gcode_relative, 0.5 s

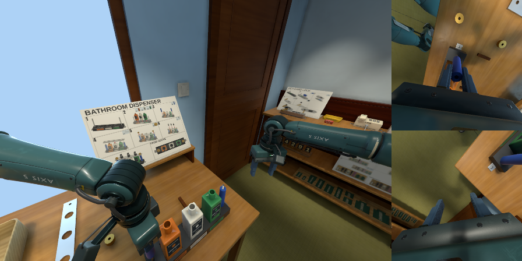R 483 -317 153, 0 -1 -100, 6 100 -1, 63. L 298 98 153, 1 -1 -100, 78 63 1, 23. Base. Camera 120 -10 546, 88 -9 -46, -11 -99 0

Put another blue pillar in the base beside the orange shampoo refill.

T2 G91 G1 X0.2 Y0.1 Z-6.7 A0.1 B0.5 C0.0 S0.0
